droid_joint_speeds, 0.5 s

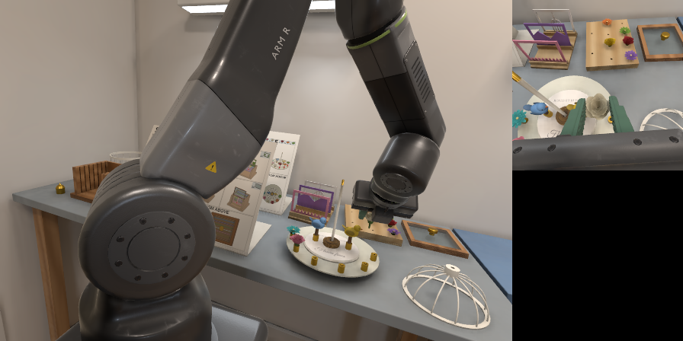R joints 49 32 102 75 35 70, 452 -294 936, 73 -1 -68, 0 -100 1, 32. Torso joints 449. Base. Camera -157 -173 1162, 93 26 -25, 29 -95 9

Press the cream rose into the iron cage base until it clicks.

[0.10, -0.07, 0.59, 0.67, 0.01, -0.91, 0.73, 0.000, 0.000, 0.000, 0.000]
